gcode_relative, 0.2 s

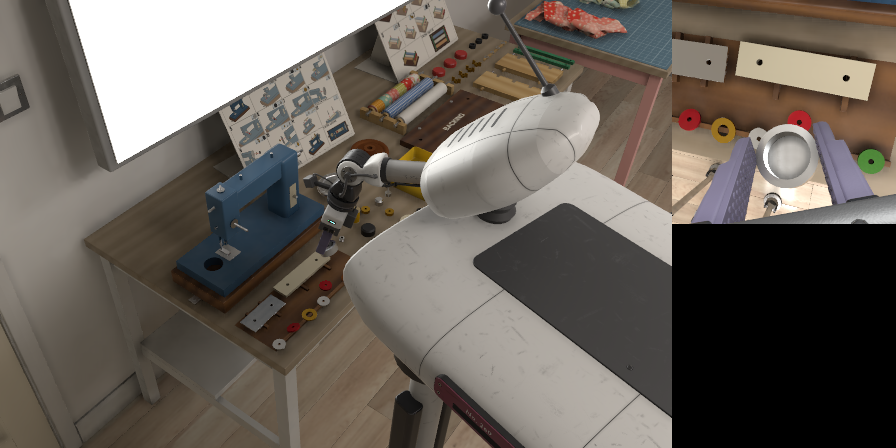R 713 -132 145, 16 25 -95, 60 -79 -11, 44. Base. Camera -244 585 1266, 59 -46 -66, -62 -79 0

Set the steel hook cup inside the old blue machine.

G91 G1 X3.1 Y20.1 Z8.1 A-2.6 B0.4 C-7.7 S40.2
